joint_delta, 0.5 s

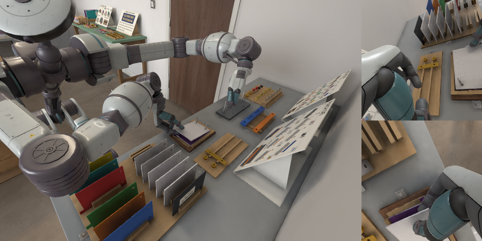R joints 122 -1 -89 114 -121 91 91, 572 293 47, 82 37 -43, -41 -14 -90, 5, tips 21 39 153, 24 77 155, 9 53 88. L joints 130 75 -81 87 120 -80 -54, 713 488 161, 0 0 -100, -38 93 0, 12, tips 24 -35 133, 26 -81 135, 8 -54 93. Torso joints 273. Base. Camera 948 -196 584, -47 63 -62, 77 64 6

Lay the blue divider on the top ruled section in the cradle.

R502541573505628509487499t500500500i500499500m500501504 L501500501500500499501499t500500500i500500500m500499499 T499 B500500500
